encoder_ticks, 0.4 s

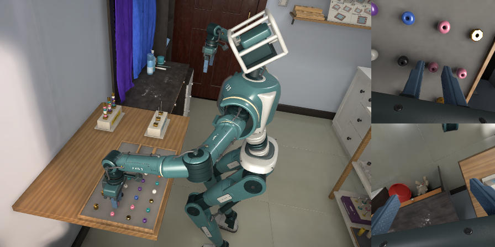R joints 123 72 -87 125 -60 112 -121, 302 -291 300, 0 0 -100, 0 100 0, 110. L joints 101 84 -118 85 93 -73 11, 389 552 30, -1 0 -100, -19 98 0, 28. Torso joints 329. Base. Camera -13 1121 883, 23 -79 -57, -94 -34 10
3446,2869,1063,3467,1365,3319,669,110,3192,3000,710,3013,3104,1213,2177,28,329,0,0,2048

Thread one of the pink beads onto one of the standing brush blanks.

3446,2869,1063,3467,1365,3319,669,110,3177,2995,705,3008,3107,1233,2176,28,329,0,0,2048
